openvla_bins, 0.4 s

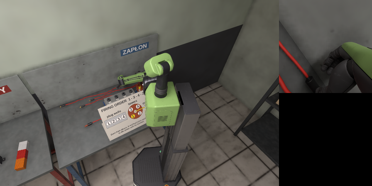R -163 -113 1835, 32 29 90, -54 -73 43, 37, tips 15 21 125, 24 73 126, 7 72 125, -10 40 66. Base. Camera 1348, -1 -67 -75

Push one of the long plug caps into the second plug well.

132 130 136 127 129 128 98 128 128 128 128 128 128 128 128 128 128 128 128 128 128 128
